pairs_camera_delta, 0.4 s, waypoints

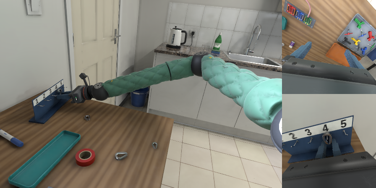R -398 8 871, -99 9 14, 9 -42 91, 20. L -285 176 121, -10 90 42, 6 43 -90, 110. Camera 467, 10 -90 -42

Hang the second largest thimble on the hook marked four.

R: position x=-2 y=+4 z=+3 rotation rx=+0.1 ry=+0.0 rz=+0.1 grip=-2 | L: position x=+0 y=+0 z=+0 rotation rx=+0.1 ry=-0.1 rz=+0.0
